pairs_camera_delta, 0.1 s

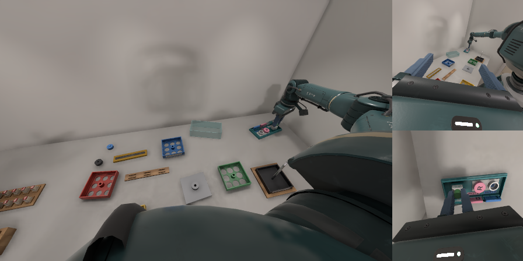R 431 -39 725, -1 71 71, -85 36 -37, 16. L -422 116 172, 72 -44 54, 69 56 -47, 110. Base. Head -25 45. Camera 534, 0 -71 -71

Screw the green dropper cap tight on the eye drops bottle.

R: position x=+0 y=+1 z=+1 grip=+10 | L: position x=+0 y=+0 z=+0 | base forward=+0 left=+0 turn_left=+0.0
